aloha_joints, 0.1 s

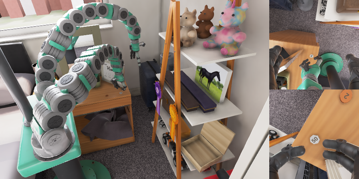R joints -18 25 -20 9 12 22 -64, 547 300 683, 0 0 -100, -44 90 0, 31, tips 0 -25 130, 12 23 131, -12 23 131. L joints 2 14 4 16 -6 24 81, 695 282 914, 0 0 -100, -7 -100 0, 126, tips 0 75 145, 12 -74 147, -12 -74 147. Camera 216 -858 1519, 30 76 -58, 91 -41 -6
[0.026, 0.252, 0.063, 0.278, -0.096, 0.424, 1.419, 1.00, 0.000, 0.075, 0.145, 0.012, -0.074, 0.147, -0.012, -0.074, 0.147, -0.320, 0.429, -0.351, 0.163, 0.203, 0.383, -1.111, 0.24, 0.000, -0.025, 0.130, 0.012, 0.023, 0.131, -0.012, 0.023, 0.131]

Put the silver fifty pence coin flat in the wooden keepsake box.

[0.026, 0.252, 0.063, 0.278, -0.096, 0.424, 1.419, 1.00, 0.000, 0.075, 0.145, 0.012, -0.074, 0.147, -0.012, -0.074, 0.147, -0.321, 0.433, -0.351, 0.161, 0.195, 0.382, -1.106, 0.24, 0.000, -0.025, 0.130, 0.012, 0.023, 0.130, -0.012, 0.023, 0.130]
